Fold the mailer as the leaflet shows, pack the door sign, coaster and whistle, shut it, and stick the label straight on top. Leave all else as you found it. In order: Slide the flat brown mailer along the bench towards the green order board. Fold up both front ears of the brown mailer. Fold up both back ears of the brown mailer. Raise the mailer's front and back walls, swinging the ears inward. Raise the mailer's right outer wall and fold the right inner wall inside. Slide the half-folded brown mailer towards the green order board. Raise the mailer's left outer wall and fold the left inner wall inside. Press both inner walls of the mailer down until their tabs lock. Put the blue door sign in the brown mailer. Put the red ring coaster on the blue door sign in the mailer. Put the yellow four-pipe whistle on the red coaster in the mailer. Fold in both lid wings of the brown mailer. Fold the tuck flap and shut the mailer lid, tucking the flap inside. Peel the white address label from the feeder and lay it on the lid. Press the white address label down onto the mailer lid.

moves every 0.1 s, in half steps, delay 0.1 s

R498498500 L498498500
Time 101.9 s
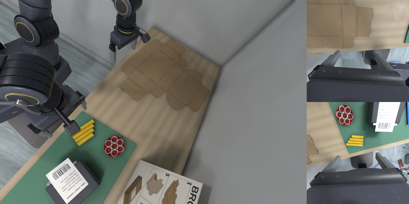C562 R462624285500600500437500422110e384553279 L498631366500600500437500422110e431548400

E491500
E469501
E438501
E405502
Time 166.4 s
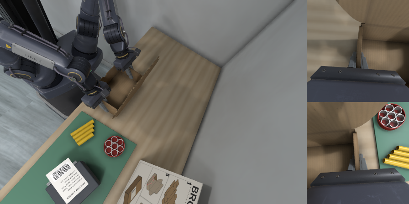C562 R487667313542588476450500414008e391586340 L512666362545586474450500413009e463586445

L499544501
R501500499498498496521 L500540503501498501521
L500520503
L501502501
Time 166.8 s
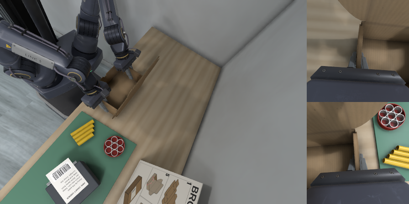C562 R487667313542588476450500414008e392586340 L512667362543587475450500413009e463586445

L501496501
hold
hold
hold
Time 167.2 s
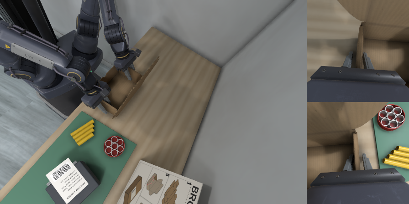C562 R487666313543587476450501413030e391586340 L512666362543587476451500413030e463586445

hold
hold
R500492500493500490500 L501492499495500490500
R499484501488500483479 L501484499491500483478
R497486503492500488500 L497486500492500488500
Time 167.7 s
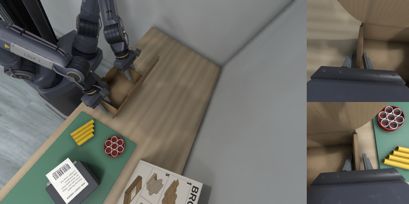C562 R488666313545586475450500413030e390586340 L512665362545586474451500413030e463586446

L499492501
R500498500500500497500
hold
hold
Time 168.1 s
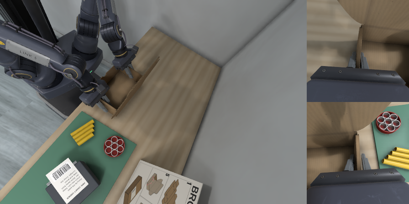C562 R488664313550582472450501413015e387586340 L512664362549582471450500413009e462586448

L499500501
L500510500
L500520500
L499526501
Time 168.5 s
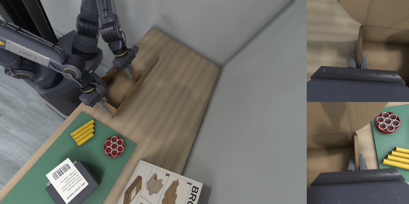C562 R487664313550582471450500414009e387586340 L512664362549582471450500413009e462586448

L499536501
L499542501
L500546503
R500500500500500500500 L500500500500500500500
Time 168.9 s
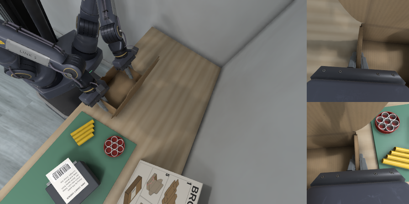C562 R487664313549582471449500414009e387585340 L512665362549582471450499413010e462586447

hold
hold
hold
hold
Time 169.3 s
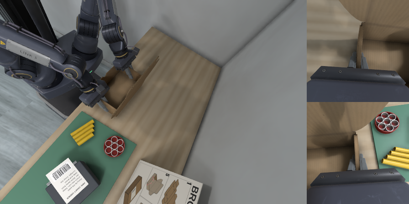C562 R487664313549582471449500414009e387586340 L512665362547584472450499413009e463586447

hold
L501510499
L500518500
hold
L501518501
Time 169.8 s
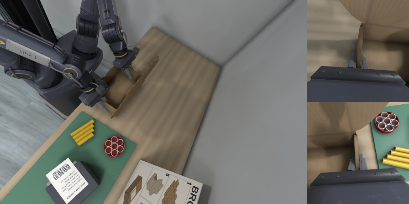C562 R487664313549582471449500414009e387585340 L512665362547584471450499414009e463586447

hold
hold
hold
L501526501
L501534501
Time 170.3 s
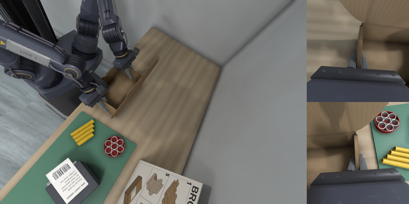C562 R487664313549582471449500414009e387586340 L512666362547584472450499414009e463586447

hold
hold
L501532501
hold
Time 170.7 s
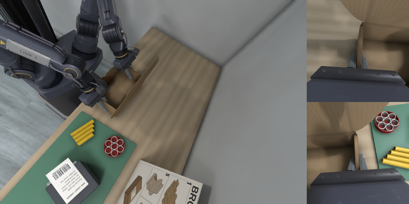C562 R487664313549582471449500414009e387585340 L512666362546584472450499414009e463586446

hold
hold
hold
hold
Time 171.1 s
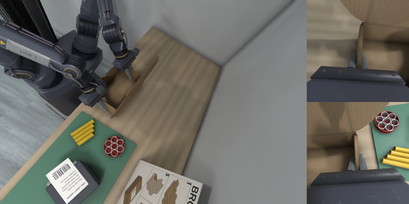C562 R487664313549582471449500414009e387586340 L512666362546584472450499414009e463586446

hold
L501530501
hold
hold
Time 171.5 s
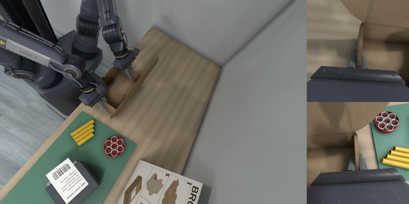C562 R487664313549582471449500414009e387586340 L512666362546584472450499414009e463586446

hold
hold
hold
hold
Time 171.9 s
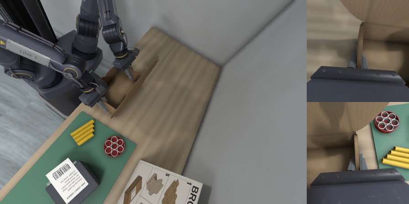C562 R487664313549582471449500414009e387586340 L512666362546584472450499414009e463586446

hold
hold
L501530501496500493495
L501530501496500493495
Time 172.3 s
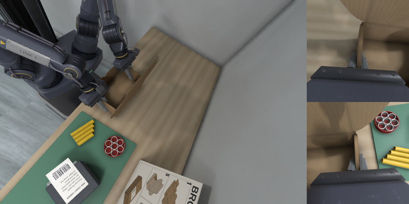C562 R487664313549582471449500414009e387586340 L512666362546584472450499414009e463586446

L501530501497500492495
hold
hold
L501530501496498493500
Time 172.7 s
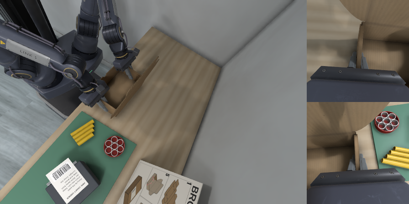C562 R487664313549582471449500414009e387586340 L512666362546584472449499414009e463586446

hold
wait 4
R500500500500500500500 L500500500500500500500
hold
hold
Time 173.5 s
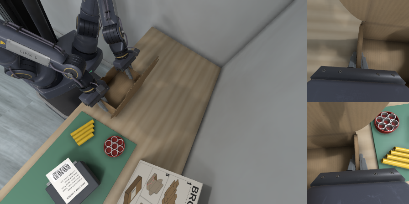C562 R487664313549582471449500414009e387586340 L512666362545585473449499414009e463586446

hold
hold
L499512501
L499522501
L499524501
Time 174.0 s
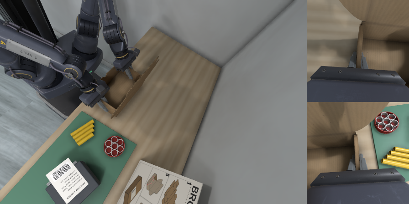C562 R487664313549582470449500414009e387586340 L512666362545585472449499414009e463586446

L499526501
hold
hold
hold
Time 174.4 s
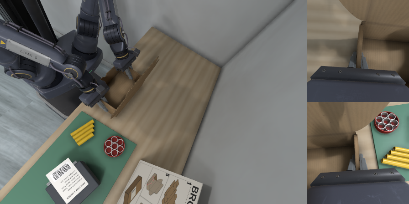C562 R487664313549582470449500414009e387585340 L512666362544585473449499414009e463586446

L500530500497498497510
L500536500497498497504
hold
R500500500500500500500 L500500500500500500500
hold
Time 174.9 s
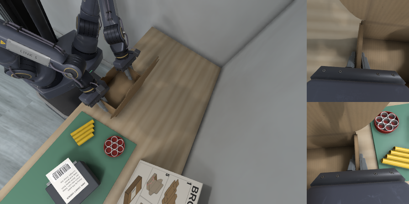C562 R487664313549582470449500414009e387586340 L511667362542587473448498414016e464586446

L506498500497498492497
hold
hold
L501500501497500494505
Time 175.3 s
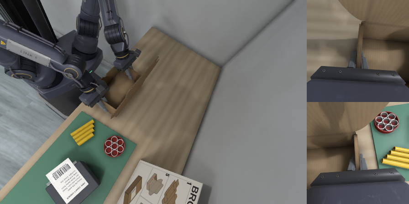C562 R487664312549582470448500414009e387586340 L512666362543586474449499414010e463586446

L507494504494500489500
L512488508490500485500
L510492510492500488500
L504500507
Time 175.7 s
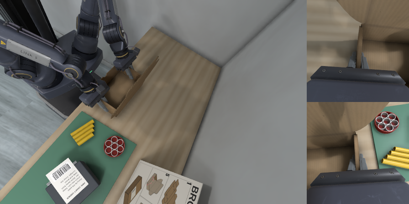C562 R487664313549582470449500414009e387586340 L513665362548582470449499414015e462586448

L504510504
L503520506
L503530506
L503536506
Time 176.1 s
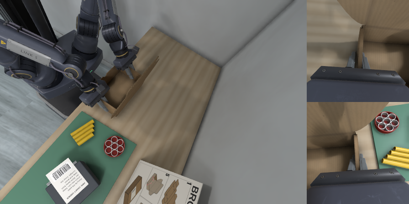C562 R487664313549582470448500414009e387585340 L513665362549581469448499414015e462586448

L506540505
L506540505
L509536505500498492500
R500500500 L503498500500500497500
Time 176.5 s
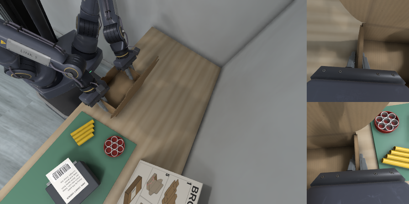C562 R487664313549582470448500414009e388585340 L513666362546583469448497415015e463586447

hold
R500500500
hold
hold
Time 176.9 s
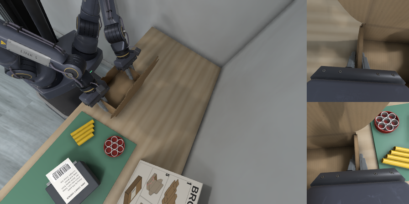C562 R487664313549582470448500414009e387586340 L513666362545584470448497415015e463586448

L499498499497500497515
L497494497
L497494497500500497500
hold
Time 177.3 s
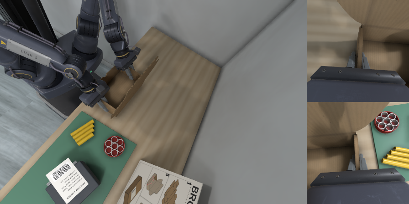C562 R487664313549582471448500414009e387586340 L513665361546583469448497415015e463586448

hold
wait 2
L499498501
hold
hold
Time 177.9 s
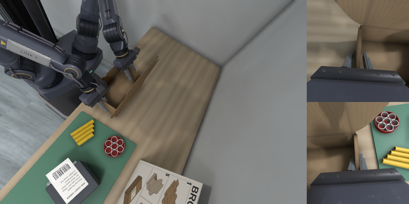C562 R487664313549582471448500414009e387586340 L513665361547583469448498415030e463586448

R497500494500500500506 L502498504500500500485
R494500489 L502498507
R494500492
R497502497 L500500503
R499512499
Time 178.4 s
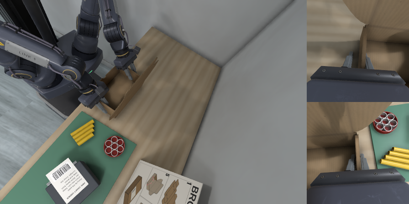C562 R487664311549582471449500414015e387586340 L513665362547583469448498415024e463586448

R497522497
R496530496
R496534496
R496536496
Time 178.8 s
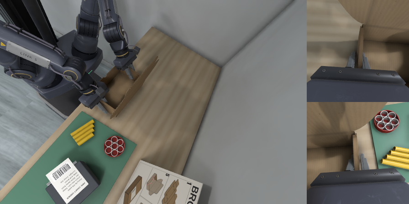C562 R487666312549582471449501414015e388585340 L513665361547583469448498415016e463586448

R497538494
R496534493
R497526492
R500514492
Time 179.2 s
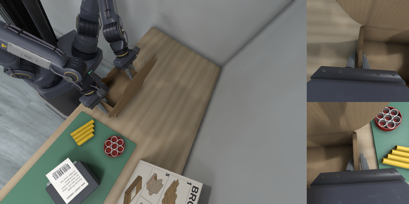C562 R487666312547584474449501414015e389586339 L513665362547583469448498415016e463586448

R500502492
R500494492
R501490493
R500492494
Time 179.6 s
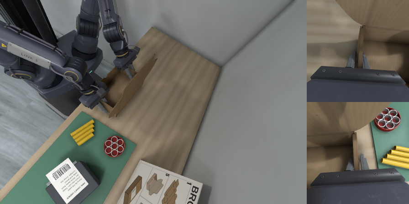C562 R487666312547584472449500414015e388586340 L513665361547583469448498415016e463586448

hold
hold
L500510506
L502520507
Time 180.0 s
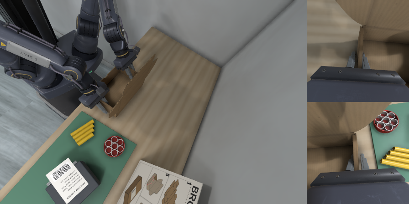C562 R487665311548583471448500414015e387586340 L513665361547583469448498415016e463586448

L502528507
L502534507
L503536508
L504538507
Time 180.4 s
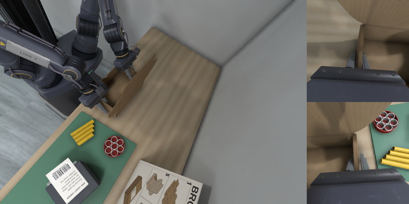C562 R487665311548582470448500414015e388585340 L513666361545583469447497415016e463586447

L506534508
R500500500500500500500 L500498500500500500500
hold
hold
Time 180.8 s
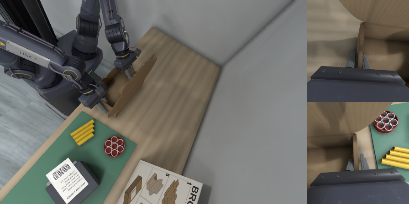C562 R487665311548582470448500414015e387586340 L512667361541587471447496415015e464586447

L501500501
hold
R500498500500500500517 L499500501498500496517
R500494503 L499498499
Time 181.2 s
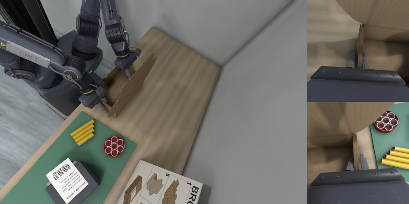C562 R487665311548582471448500414015e387586340 L512666361543585470447496415015e464586447

R502492504 L496496496
R500494506
L499496499
hold
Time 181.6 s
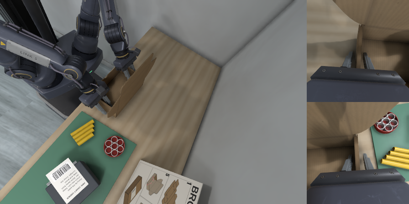C562 R487664312548583471448500414032e387586340 L512666360544585469447496415032e463586447

L499498501
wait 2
R500498500 L499498501
R500490500e501490501 L499490501e500490500
R499476501e501476501 L499476501e501476499
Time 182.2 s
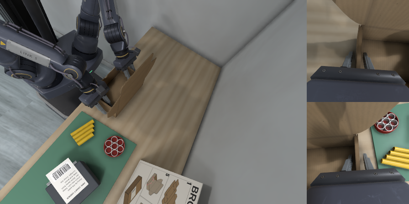C562 R487664312548583471448500414032e387586340 L512665361544584469447496415032e463586447

R499462501e500462500 L499462501e500462500
R499452501e499458499 L499452501e499458501
R499450501e496458499 L500450500e499458501
R499452501e497458500 L500452500e501460501
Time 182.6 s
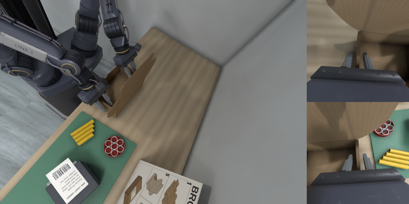C562 R487656312548583471448500414032e387579340 L512658361544584469447496415032e463579448

R500456500e500460500 L499456501e500460500
R500458500e500460500 L499458501e500460500
R499460501e500460500 L497462500e501460499
R499460501e500460500 L499462501e501460499
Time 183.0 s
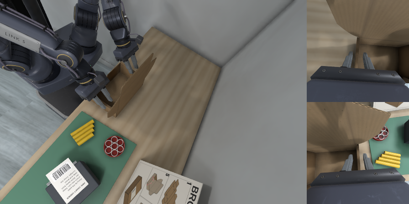C562 R487647312548583471448500414032e387570340 L512648360544584469447496415032e463570448

R499462501e501460501 L499462501e499460499
R499460501e500460500 L499460501e500460500
R499464501e503460500 L499464501e501460499
R497474500e506462503 L499474501e503462494
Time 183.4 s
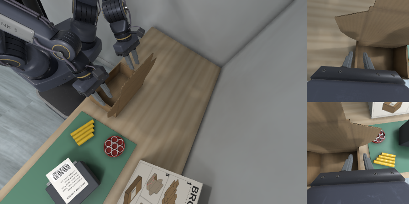C562 R487637312548583471448500414032e387559340 L512638361544584469447496415032e463559448

Re506480503 Le501480496
R499498501
hold
hold
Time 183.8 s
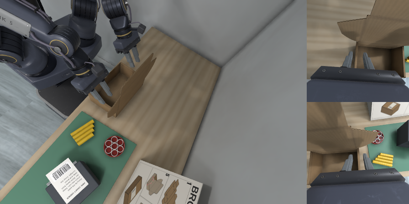C562 R487635312548583471448500414032e388556340 L512637361544584469447496415032e463557447

hold
B500499500
B501493501
B501482503
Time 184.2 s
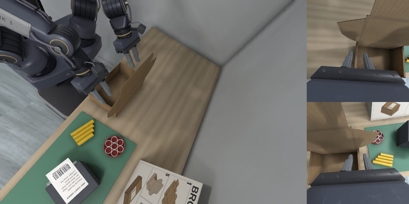C562 R487635312548583471448500414032e387556339 L512636360544584469447496415032e463557446

L497498497 B502470505
B503459507
B504450508
B504444509
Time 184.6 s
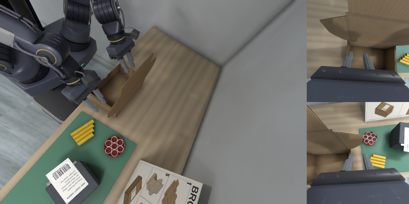C562 R482635301549583471450500414032e382556329 L506636350544584470449496414032e457557438

B505440510
B505438511
B505436511
B505437510
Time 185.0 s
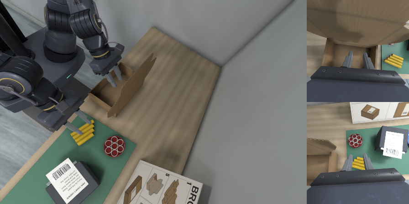C562 R470635277550583473453500412032e369556300 L493636327545584471452496412032e439557411

B505443509
B504449508
B504456507
B503466506
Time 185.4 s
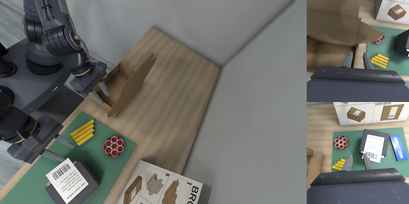C562 R462635258551583475455500411032e361556279 L483636309546584473454497411032e428557392

B502477504
B501489502
hold
hold
